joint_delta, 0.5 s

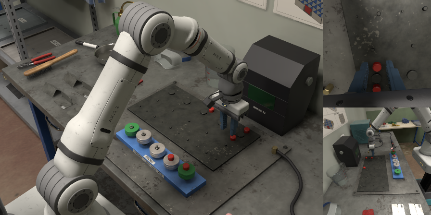R joints 6 35 99 0 45 0, 609 -58 978, 0 0 -100, 11 99 0, 30. Torso joints 559. Base. Camera -208 -612 1823, 55 57 -61, 69 -72 -5

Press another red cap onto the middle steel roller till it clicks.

R503534454499508497500 B500500500
